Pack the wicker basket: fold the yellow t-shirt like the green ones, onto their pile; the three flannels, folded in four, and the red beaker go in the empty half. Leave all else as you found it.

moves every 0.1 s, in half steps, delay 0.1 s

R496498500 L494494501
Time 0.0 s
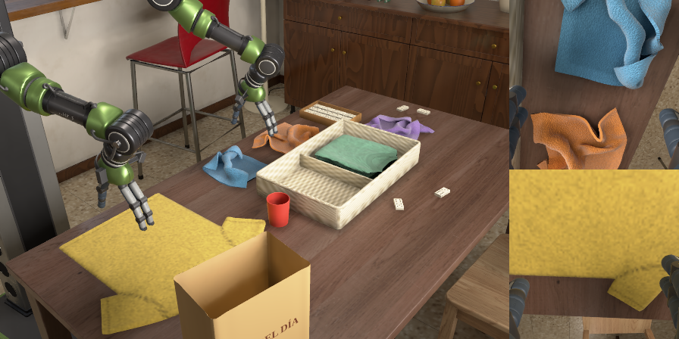C530 R415675506500600500582500443126t500425646i512574647m488574647e354589528 L489683631500600500418500557126t500575645i512426647m488426647e433577632

L500490496500500498500
L505480491498500496500
L514468483495500492500
L524454474493500491500
L535440465491500487500
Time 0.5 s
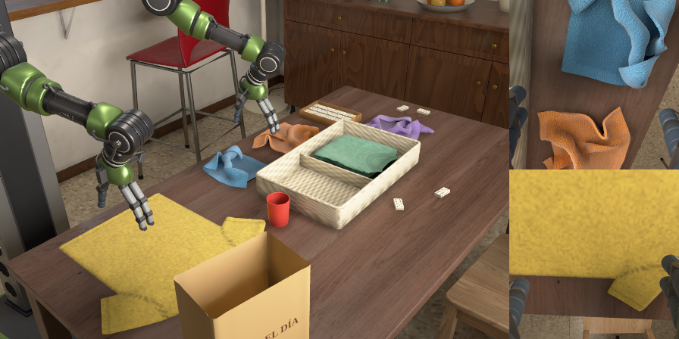C530 R415675506500600500582500443126t500425646i512574647m488574647e354589528 L491681630502600499418502557126t500575645i512426647m488426647e431580632

L544430456491500485500
L548424451488500483500
L551422449488500483500
L553420449488500483500
L554420451488500481500
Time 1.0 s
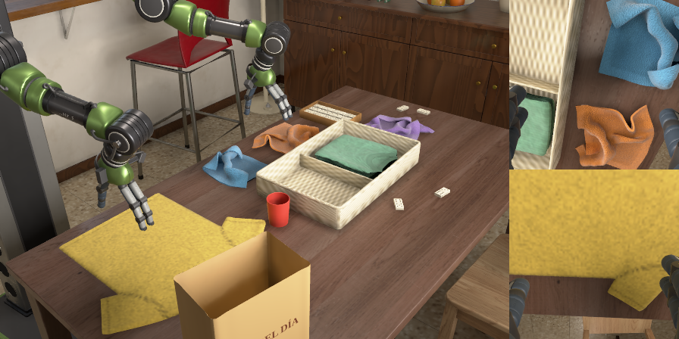C530 R415675506500600500582500443126t500425646i512574647m488574647e354589528 L501667620513599491419515556126t500575645i512426647m488426647e426584630

L553420449488500481500
L553420449488500481500
L553420449488500481500
L553420449488500483500
L550426453488500483500
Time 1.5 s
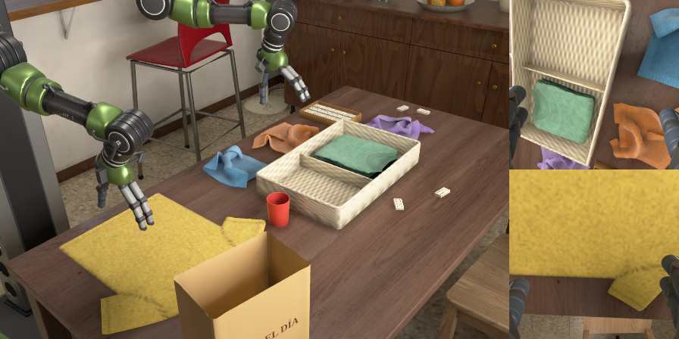C530 R415675506500600500582500443126t500425646i512574647m488574647e354589528 L513651610525595483422530554126t500575645i512426647m488426647e428582628

L548430455489500485500
L537444464491500487500
L529454471493500489500
L516470482495500492500
hold
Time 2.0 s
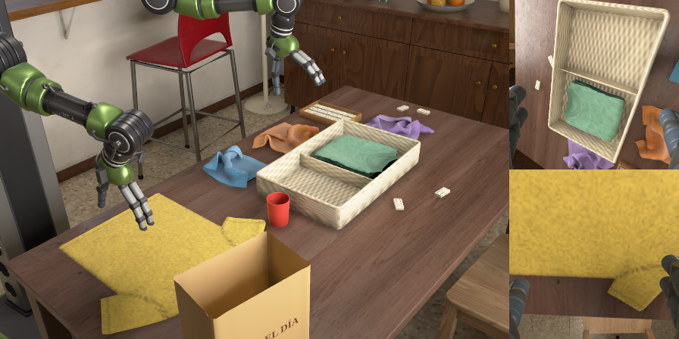C530 R415675506500600500582500443126t500425646i512574647m488574647e354589528 L522639601534591477425541552126t500575645i512426647m488426647e432578626

L502490496
hold
hold
L496498500
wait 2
L494496501
L492496501
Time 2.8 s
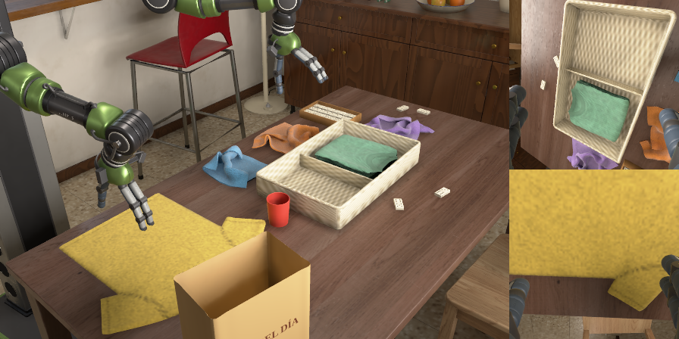C530 R415675506500600500582500443126t500425646i512574647m488574647e354589528 L523638601535591476425542551126t500575645i512426647m488426647e432577625

L492496501
hold
hold
hold
R500498504498502498500t500507500i500493500m500493500 L496498496498496498500t500492500i500508500m500508500
R503498508494506497500t500512500i500488500m500488500 L497498494498492496500t500488500i500512500m500512500
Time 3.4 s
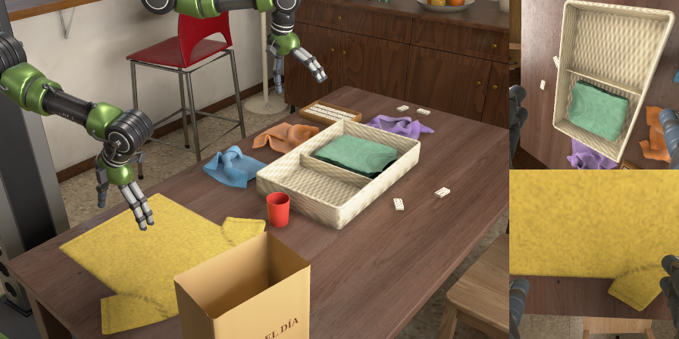C530 R415675506500600500582500443126t500425646i512573647m488573647e354589528 L523637601535591476425542551126t500575646i512426647m488426647e432578625

R507498515489512495500t500511500i500489500m500489500 L497500490497484494500t500489500i500511500m500511500
R512496521485516493500t500510499i500490499m500490499 L499500486495476492500t500489500i500511500m500511500
R517496527481520492500t500511499i500489499m500489499 L497502484495470492500t500489500i500511500m500511500
R519496530479522492500t500511500i500489500m500489500 L496502482493464491500t500489500i500511500m500511500
R521496534477524490500t500512500i500488500m500488500 L494502480493462489500t500489500i500511500m500511500
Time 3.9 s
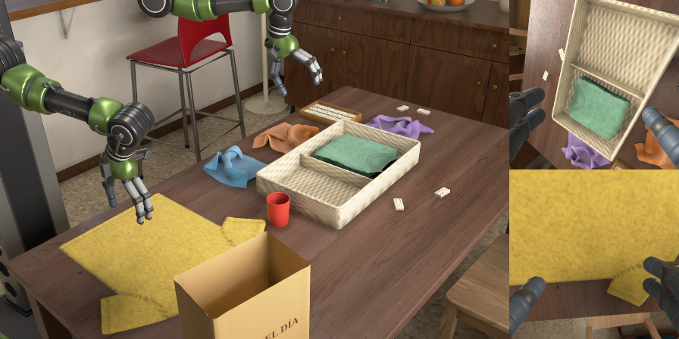C530 R418675510503599489575490435090t500446645i512553646m488553646e351593533 L523638598543588480420547537090t500554646i512447647m488447647e429580625

R519496536477524490500t500512500i500487500m500487500 L492504481493460489500t500489500i500511500m500511500
R518492539479526488500t500512500i500488500m500488500 L488504481491460491500t500489500i500511500m500511500
R514490541483528488500t500512500i500488500m500488500 L486504483491460493500t500489500i500511500m500511500
R510488543485528487500t500512500i500488500m500488500 L482504484489462495500t500489500i500512500m500512500
R508486545487528487500t500512500i500488500m500488500 L482502484489462495500t500488500i500512500m500512500
